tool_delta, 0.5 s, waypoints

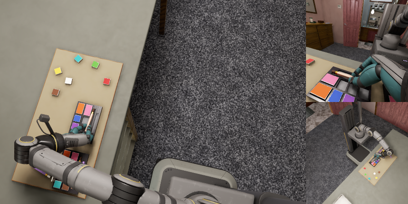R -208 1008 168, 19 79 58, 95 0 -30, 0, tips 14 27 105, 14 42 105, 5 37 57. Base. Camera 1048, 1 97 25, 100 -1 0

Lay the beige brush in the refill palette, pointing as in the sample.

R494504507503505497499t500506498i500499499m500500501 B500500500
